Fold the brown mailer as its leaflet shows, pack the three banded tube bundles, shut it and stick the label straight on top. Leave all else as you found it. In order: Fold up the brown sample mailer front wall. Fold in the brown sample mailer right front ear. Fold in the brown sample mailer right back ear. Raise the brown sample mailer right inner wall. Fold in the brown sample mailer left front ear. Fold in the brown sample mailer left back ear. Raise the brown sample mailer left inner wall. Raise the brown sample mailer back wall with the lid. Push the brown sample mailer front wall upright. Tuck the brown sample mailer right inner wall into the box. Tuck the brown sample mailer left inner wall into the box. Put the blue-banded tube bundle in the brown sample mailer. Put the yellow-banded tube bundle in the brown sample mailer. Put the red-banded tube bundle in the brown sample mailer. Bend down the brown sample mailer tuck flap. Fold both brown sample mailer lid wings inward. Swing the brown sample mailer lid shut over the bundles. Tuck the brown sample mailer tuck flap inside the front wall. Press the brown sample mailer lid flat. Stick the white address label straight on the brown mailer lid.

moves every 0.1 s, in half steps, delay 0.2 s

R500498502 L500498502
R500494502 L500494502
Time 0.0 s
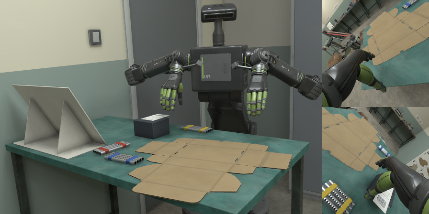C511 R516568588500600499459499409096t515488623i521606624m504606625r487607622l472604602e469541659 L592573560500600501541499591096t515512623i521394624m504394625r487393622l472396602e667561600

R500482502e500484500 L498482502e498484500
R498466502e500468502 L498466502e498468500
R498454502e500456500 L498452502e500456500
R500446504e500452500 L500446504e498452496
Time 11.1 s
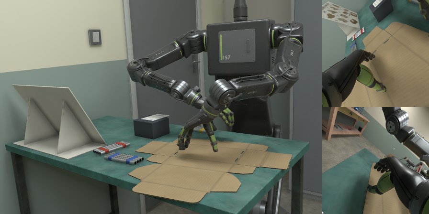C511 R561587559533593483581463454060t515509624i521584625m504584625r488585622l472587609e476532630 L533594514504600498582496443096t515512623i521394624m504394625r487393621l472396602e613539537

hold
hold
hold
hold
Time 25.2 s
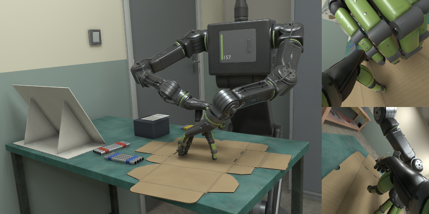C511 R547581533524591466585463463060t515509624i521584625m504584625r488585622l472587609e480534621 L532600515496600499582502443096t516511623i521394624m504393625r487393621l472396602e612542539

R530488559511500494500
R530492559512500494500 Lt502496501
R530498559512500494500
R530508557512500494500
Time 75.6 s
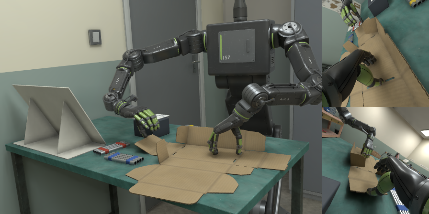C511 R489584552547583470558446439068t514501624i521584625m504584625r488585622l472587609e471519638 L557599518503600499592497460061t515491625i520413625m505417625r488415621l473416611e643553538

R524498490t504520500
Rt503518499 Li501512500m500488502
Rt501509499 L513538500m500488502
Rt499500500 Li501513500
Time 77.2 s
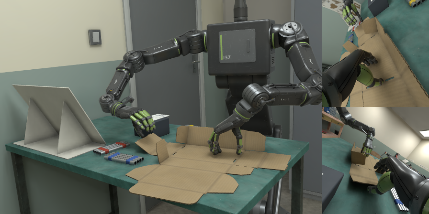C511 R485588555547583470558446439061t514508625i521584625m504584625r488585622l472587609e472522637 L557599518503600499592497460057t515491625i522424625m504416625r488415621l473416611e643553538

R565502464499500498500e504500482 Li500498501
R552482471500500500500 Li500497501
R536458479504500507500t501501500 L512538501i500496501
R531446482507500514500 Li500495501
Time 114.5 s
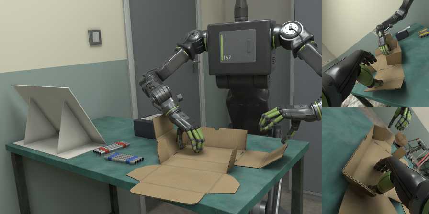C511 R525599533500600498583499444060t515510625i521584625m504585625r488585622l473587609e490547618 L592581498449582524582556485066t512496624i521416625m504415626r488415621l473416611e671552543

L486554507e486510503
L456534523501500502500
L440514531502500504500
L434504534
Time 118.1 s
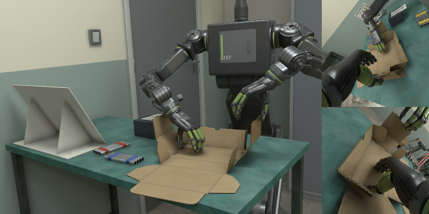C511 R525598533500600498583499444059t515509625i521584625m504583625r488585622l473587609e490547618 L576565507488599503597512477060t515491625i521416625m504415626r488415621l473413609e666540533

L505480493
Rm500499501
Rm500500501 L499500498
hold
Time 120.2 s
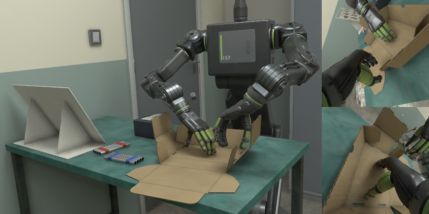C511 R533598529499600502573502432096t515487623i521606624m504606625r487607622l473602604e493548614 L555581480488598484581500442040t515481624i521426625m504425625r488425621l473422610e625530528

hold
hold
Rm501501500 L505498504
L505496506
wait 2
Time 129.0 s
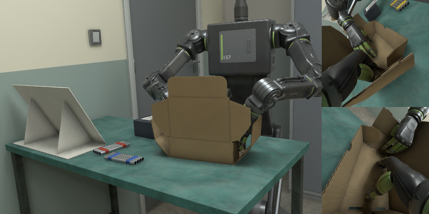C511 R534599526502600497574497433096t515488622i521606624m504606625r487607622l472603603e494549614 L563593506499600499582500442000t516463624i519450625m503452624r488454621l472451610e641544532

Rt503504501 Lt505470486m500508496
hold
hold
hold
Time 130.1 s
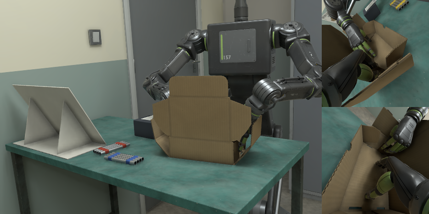C511 R534599526502600497574497433096t515489622i521606624m504607625r487607622l472603603e494549614 L563593507499600498581500442000t516464624i522451625m502453624r488454621l473451610e641545533

R492542515
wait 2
L503518501
L503520501t504471486l498500500
Rt505504501m500479503 L503522501
hold
R492542515
hold
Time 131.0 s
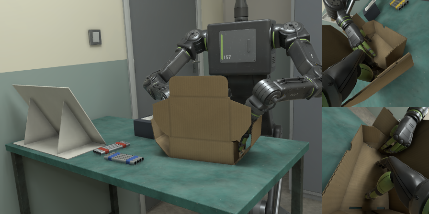C511 R534599527502600497574497433096t515489622i521606624m504607625r487607622l472603603e495549614 L563594507498600498581500442000t516464624i522451625m503453624r488454621l473451609e641545533

hold
Lt503471487m502508496l496500500
Rm501479503
hold
hold
Rt505504501m501478503
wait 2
Li498516493l495499500
Lm503509495
hold
Li500517492m502506497l499500500
hold
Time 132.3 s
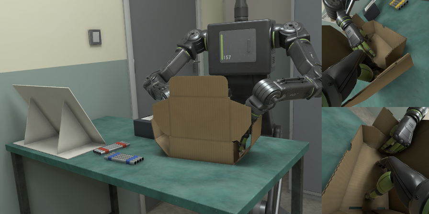C511 R534599527501600497574497433096t515489622i521606624m504607625r487607622l472603603e495549614 L563594507498600498581500442000t515463624i519451625m502453624r488454621l474451609e641545533

hold
hold
Rm500477504
Rt505504501
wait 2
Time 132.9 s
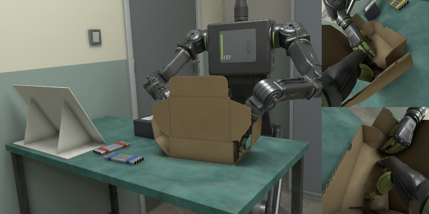C511 R534599527502600497574497433096t516489622i521606624m504607625r487607622l472603603e495549614 L563594507498600498581500442000t516463624i521451625m503453624r488454621l474451609e641545533

R492544515
hold
hold
Rm500478502
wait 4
R493524513t502508503i500496501m501482501r500497500l500497502
R495502512t500520503i500488501m500484500r500488500l500490505
R494476505t498517501i500486501m501487500l500490505
R499446498t498510500i500488500m500488500r500489500l500490504
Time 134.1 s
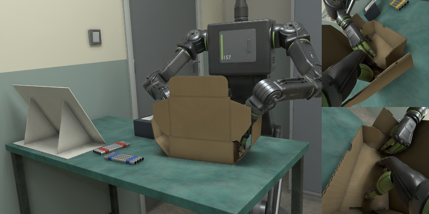C511 R534599527502600498574497433096t517491623i521605624m503606625r487606622l472602603e494549614 L563594507498600498581500442000t516463624i521451625m503453624r488454621l474451609e641545533

R512414489499498507500t499500499i500490500r500489500l500496502
R522402486496494509500t499502500i500495500m500495500r500496500l500496501 L503520501
R527394482493492508500t500501500i500501500m501500500r500494500l500496500
R526396480491494509500t500514499i500495500m500497499l500498500
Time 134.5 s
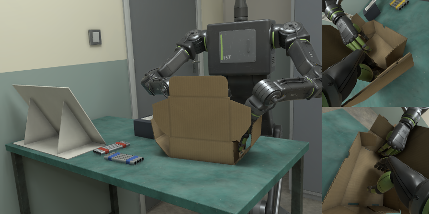C511 R534588527498600501574502433066t515507625i521588625m504589625r487590622l472590609e493545611 L563594507498600498581500442000t516463624i521451625m503453624r488454621l475451609e642545533

R526396480492494511500t500501500i500498500m500497500
R523400479491494514500t500509500i500493500m500495500
R506432468494496510500t500495500i500501500m500499500
R486464455497498504500i500501500
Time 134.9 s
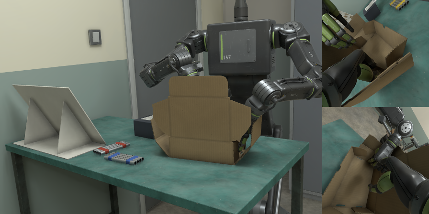C511 R540565522491599495577504437055t515515624i521584625m504586625r488585622l473584611e493535603 L563594507498600498581500442000t516463624i521451625m503453624r488454621l475451609e641545533

R474486446
R470498441l499503499
R468510442
R469514444l496504498
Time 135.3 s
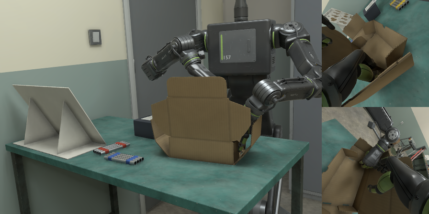C511 R538555513486599492578506438059t515510624i521584625m504584625r488585622l474583611e496528595 L563594507498600499581500442000t516463624i521451625m503453624r488454621l474451609e641545533

R473516453498500501500l495505498
R481512467l495505498
R489508483l495505497
Rl495506497
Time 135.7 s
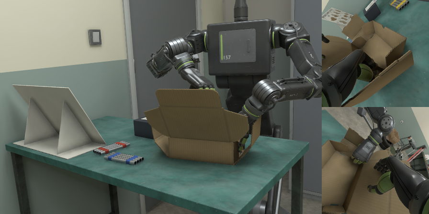C511 R532558501487599492579506439059t515510624i521584625m504585625r488585622l475583611e502525589 L562594507499600499582500442000t516463624i521451625m503453624r488455621l473451609e641545533

Rl495506496
Rl496505497
R502498504
R510492520e483500511
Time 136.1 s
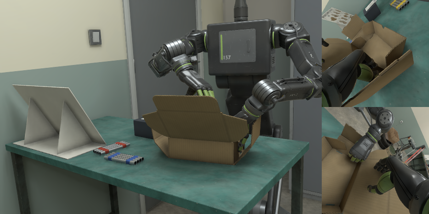C511 R530559499486599491579505438059t515510624i521584625m504585625r488585622l472589608e504524588 L562594507499600499582500442000t516463624i521451625m503453624r488455621l473451609e641545533

R519486537
R529484555l499500500
R537486567l500499501
R537494571500498500500l500498501
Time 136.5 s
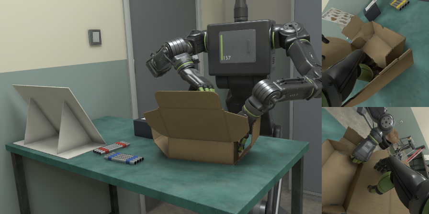C511 R532557503486599491579505438059t515510624i521584625m504585625r488585622l470591606e500525590 L562594506499600499582500442000t516463623i521451625m503453624r488455621l473451609e641545533

R536506574496496502500l502497502 L506518503
R532528578487492505500l502497502
R526548581479488507500l502497502 L505520502
R524554585475488508500
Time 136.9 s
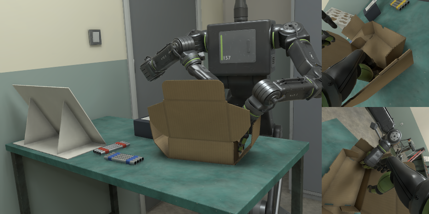C511 R540556518485598489579505439059t515510624i521584625m504585625r488585622l470590607e493530599 L562594506499600499582500442000t516463623i521450625m503453624r488455621l473451609e641545533

R525554582475488508500
R526556581478488509500
R527556583478492509500
R525554579481496507500
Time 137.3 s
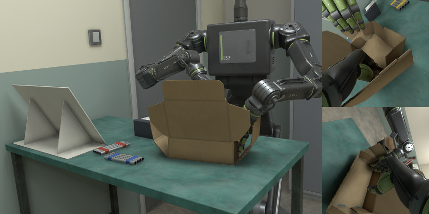C511 R545567535481593470584500446059t515510624i521584625m504585625r488585622l472587609e486540616 L562594506499600499582500442000t516463623i521450625m503453624r488455621l473451609e641545533

R524558577487498505500
R520564569491498505500
R516568557
R510564540498500501500
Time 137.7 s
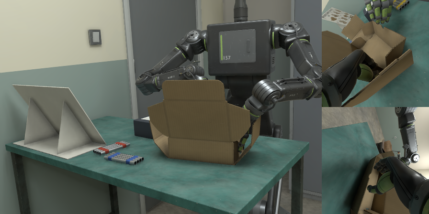C511 R551580552477587456586497449059t515510624i521584625m504585625r488585622l472587609e485550633 L562594506499600499582500442000t516463623i521450625m503453624r488455621l473451609e641545532

R504552521
R502530508
R501508502501500502500
R502500499
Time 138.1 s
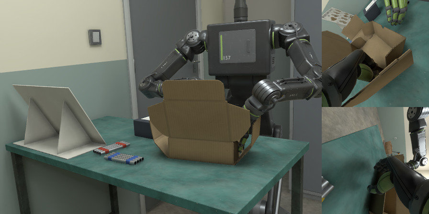C511 R553593562476585454586497450059t515510624i521584625m504585625r488585622l472587609e487555645 L562594506499600499582500442000t516463623i521450625m503453624r488455621l473451609e641545532

hold
hold
hold
R501498497
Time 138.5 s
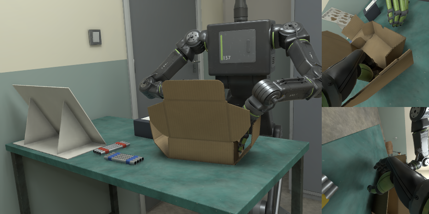C511 R553595562475585454586498450059t515510624i521584625m504585625r488585622l472587609e488555645 L562594506499600499582500442000t516463623i521450625m503453624r488455621l473451609e641545532

R500498496
R501498497
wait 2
R494500492499498498500
R487502484496498497500
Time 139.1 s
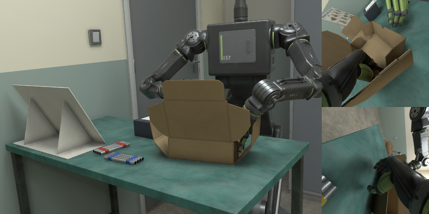C511 R553595561475585454586498450059t515510624i521584625m504585625r488585622l472587609e488555645 L562594506499600499582500442000t516463623i521450625m503453624r488455621l473451609e641545532

R481504476494498497500
R481502472494496497500
R483496471496496497500
R483490473
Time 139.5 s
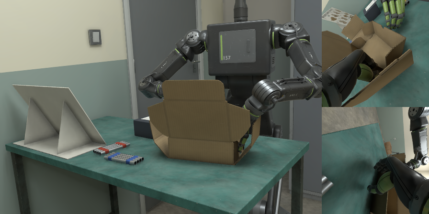C511 R550595558477584451587495451059t515510624i521584625m504585625r488585622l472587609e487554645 L562594506499600499582500442000t516463623i521450625m503453624r488455621l473451609e641545532

R487490475499500498500
R490490476
R493492481
R493494486
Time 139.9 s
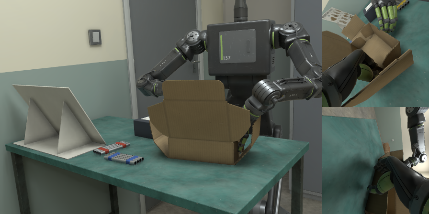C511 R547594552480584449588493453059t515510624i521584625m504585625r488585622l473587609e485551642 L562594506499600499582500442000t516463623i521450625m503453624r488455621l473451609e641545533

hold
hold
hold
Rl498501500 L507520505496500505500
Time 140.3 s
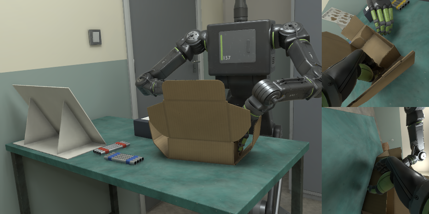C511 R545593549480584449588493453059t515510624i521584625m504585625r488585622l474586609e484550640 L562594506499600499582500442000t516463623i521450625m503453624r488455621l473451609e641545532

L507520505489498513500
Rl497501500 L510522506485498519500
L510522506482498523500
L510524506481500524500
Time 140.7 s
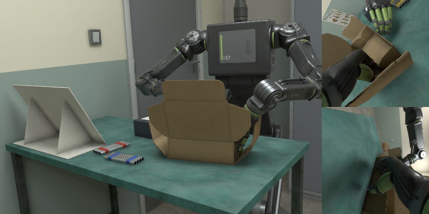C511 R545593549480584449588493453059t515510624i521584625m504585625r488585622l474587609e484550640 L562594506494600494582502443000t516463623i521450625m503453624r488455621l473451609e645547533

L508524507478500523500
L508524507478500523500
L507524505479502524500
L507524505478504523500
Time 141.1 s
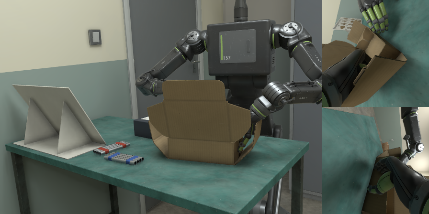C511 R545593549480584449588493453059t515510624i521584625m504585625r488585622l473587609e484550640 L563594507476595479582508443000t516462623i521450625m503452625r488453621l473451609e655552538

L507524505477506521500
L505526506475504517500
L504526507472498512500
L501526506474492502500
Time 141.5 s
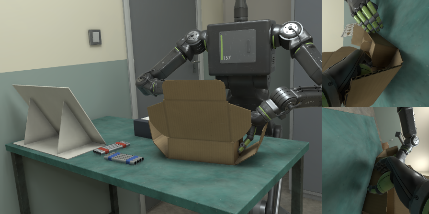C511 R545593549480584449588493453059t515510624i521584625m504585625r488585622l472587609e484550640 L563594507459584465578512439000t516462623i521449626m503451625r488453622l473451609e664557544

L499524507476486492500
L499524507477482487500
L498524505479482486500
L498524505483484489500
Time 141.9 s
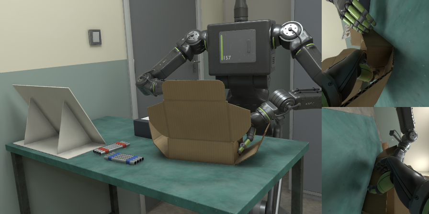C511 R545593549480584449588493453059t515510624i521584625m504585625r488585622l472587609e484550640 L563595507460574447581503442000t515462623i521449626m503451626r488452622l473451609e668559548

L500524504485488492500
L501522502488490495500
L503522501493492495500
Rl500500501 L503520501
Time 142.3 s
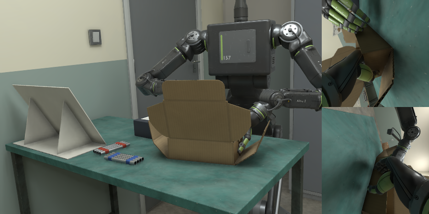C511 R545593549480584449588493453059t515510624i521584625m504585625r488585622l472587609e484550640 L563596507471568432587489452000t515462623i521450626m503451625r488453622l473451609e666563552

hold
L504520500501500497500
hold
Rl500499500 Lt504474489i499517493
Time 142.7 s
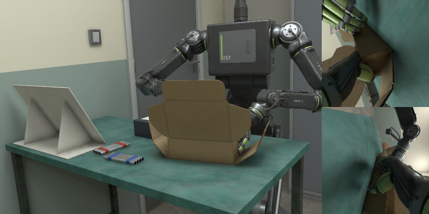C511 R545593549480584449588493453059t515510624i521584625m504585625r488585622l472588610e484550640 L563596507474565429589487456000t514463623i521450625m503451625r488453621l473451609e665565554

Rl499500499 L503524501t503477491i499515494m502507497r500502499
L504526500t503479492i500513494m502506497
Rl499502499 L504528498t504480493i501512495
Rl499501499 L504528498t504481493i501511495m501505497
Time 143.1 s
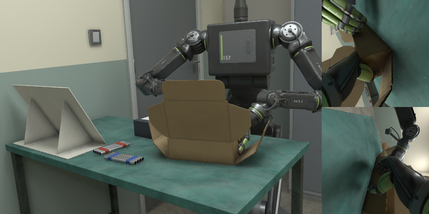C511 R545593549480584449588493453059t515510624i521584625m504585625r488585622l473586610e484550640 L563596508474565429589487456000t513464624i518451625m503452625r488454621l473451609e665565554

L504530498t504482494i498510496
R501500497 L504528498t504482494m500504498
Lt504483494
Li499509496
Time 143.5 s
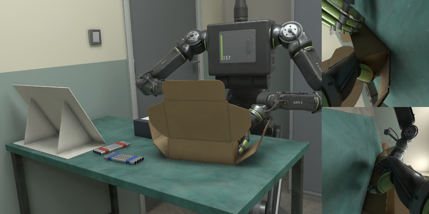C511 R545593549480584449588493453059t515510624i521584625m504585625r488585622l472588608e484550640 L562598508474565428589487456000t512465624i521451625m504453624r488454621l473451609e665565555

Rl500500501 L504522498
Lm501503499
Rl500499501 Lt505483495
L504520500499500498500
Rl500498500 L504520500497500499500
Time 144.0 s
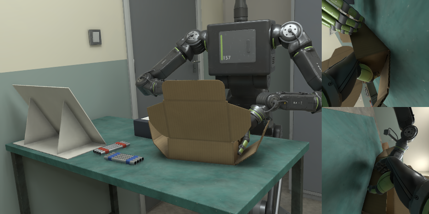C511 R545593549480584449588493453059t515510624i521584625m504585625r488585622l472588609e484550640 L562598508474565429589487456000t512466624i522452625m504453624r488454621l473451609e665566555

L504522500497500499500
Rl499499500 L504522500496500500500
hold
hold
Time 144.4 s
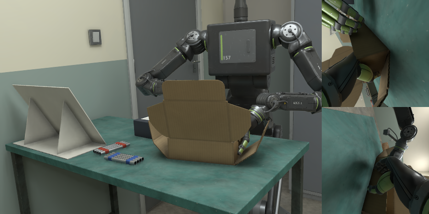C511 R546593549480584449588493453059t515510624i521584625m504585625r488585622l473586609e484550640 L562598508474564428589487456000t512466624i522452625m505453625r488454621l473451609e665566556

hold
Rl499500500 L504526500
L504528500
L506530499
hold
L504530500
Rl499500500 L503532501
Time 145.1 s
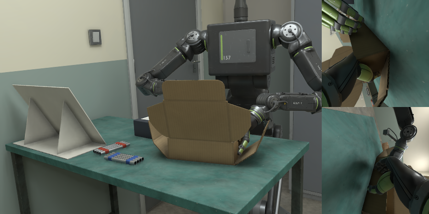C511 R545593549480584449588493453059t515510624i521584625m504585625r488585622l473586609e484550640 L562598508474564427589487456000t512466624i522452625m505453625r488455621l473451609e665566556

hold
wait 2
R507494514
R509484527
R488458515507506501500l500501500
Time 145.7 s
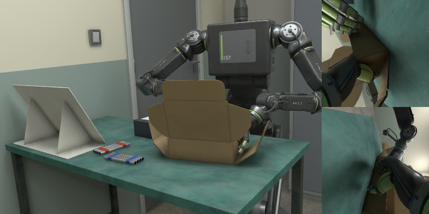C511 R546593549480584449588493453059t515510624i521584625m504585625r488585622l473586609e484550640 L562598508474564427589487456000t512466624i522452625m505453625r488455621l473451609e665566556

R461430498512512501500
R445418486514512497500e464438483
R437420483515512494500
R429424481514512493500
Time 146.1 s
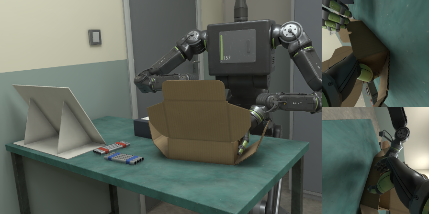C511 R543583553477586453586495449059t515510624i521584625m504585625r488585622l472587609e481546641 L562598508474564427589487456000t512466624i522452625m505454625r488455621l473451609e665566556

R423432482513510491500
R416442481513506486500
R408454480511504483500
R402472481510498479500
